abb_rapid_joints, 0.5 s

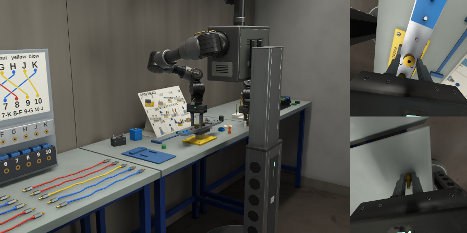R joints 55 75 -122 115 -28 -31 24, 214 -467 15, 0 0 -100, -100 1 0, 17. L joints 77 -4 -120 119 -70 -25 127, 284 44 105, 0 0 -100, 100 9 0, 42. Torso joints 933. Base. Camera -866 1745 613, 59 -77 -22, -79 -61 -1
T_ROB_R: MoveAbsJ [54.8,74.8,-122.0,114.5,-27.5,-30.9,24.0], vmax, fine, tool0;
T_ROB_R: g_MoveTo 17.0;
T_ROB_L: MoveAbsJ [77.0,-3.7,-120.1,119.2,-70.2,-25.2,127.2], vmax, fine, tool0;
T_ROB_L: g_MoveTo 42.0;
Set_torso [932.7];
Set_base [0.0,0.0,0.0];

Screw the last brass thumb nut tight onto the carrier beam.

T_ROB_R: MoveAbsJ [54.8,74.9,-122.0,114.6,-27.4,-30.9,23.9], vmax, fine, tool0;
T_ROB_R: g_MoveTo 0.0;
T_ROB_L: MoveAbsJ [76.1,-3.2,-118.9,119.2,-71.8,-25.5,154.6], vmax, fine, tool0;
T_ROB_L: g_MoveTo 0.0;
